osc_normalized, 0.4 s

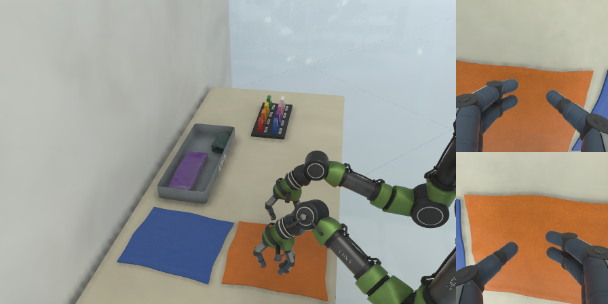R 569 -148 101, 12 4 -99, -94 -32 -12, 35, tips 0 -27 146, 12 26 147, -12 26 146. L 531 59 100, 12 3 -99, 97 20 12, 36, tips 0 27 146, 12 -26 147, -12 -25 146. Base. Camera 268 891 1080, 35 -75 -55, -92 -40 -4

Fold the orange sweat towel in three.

[-0.418, -0.145, -0.121, -0.025, 0.080, -0.039, 0.43, 0.000, 0.000, 0.000, 0.000, 0.000, 0.000, 0.000, 0.000, 0.000, -0.431, -0.128, -0.129, -0.013, 0.085, 0.014, 0.43, 0.000, 0.000, 0.000, 0.000, 0.000, 0.000, 0.000, 0.000, 0.000, 0.000, 0.000, 0.000]
